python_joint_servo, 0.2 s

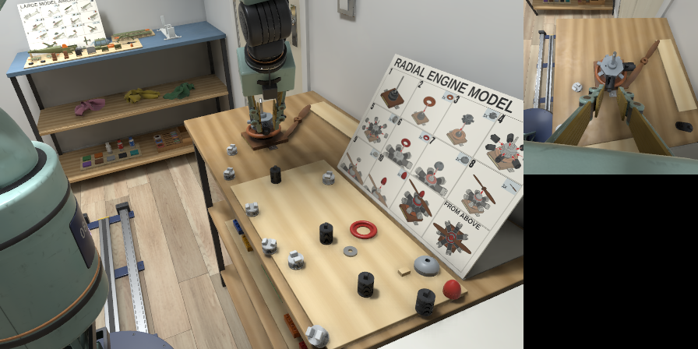R joints -1 41 133 -83 -29 9, 627 175 897, 14 49 -86, 97 -24 1, 33. Torso joints 166. Camera 292 -753 1353, 26 80 -53, 93 -36 -9
arm.servo_j([-0.018, 0.720, 2.326, -1.446, -0.510, 0.160])
arm.gripper.move(0.033)
torso.move(0.166)

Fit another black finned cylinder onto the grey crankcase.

arm.servo_j([0.018, 0.662, 2.342, -1.514, -0.414, 0.180])
